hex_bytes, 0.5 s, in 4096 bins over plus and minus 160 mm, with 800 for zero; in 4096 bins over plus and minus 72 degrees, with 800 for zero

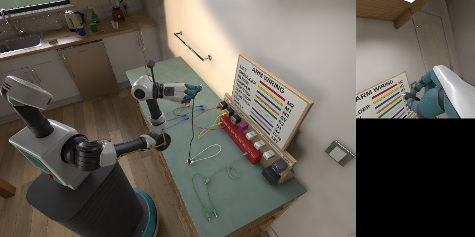R 47 478 618, 83 41 39, 55 -45 -71, 2, tips 17 34 124, 18 57 126, 6 45 63, -10 43 56, -22 42 50. Base. Camera 1039, -5 72 69, 100 6 0

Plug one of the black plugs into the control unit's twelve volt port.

800800800800800800FFF800800800800800800800800800800800800800800800800800800
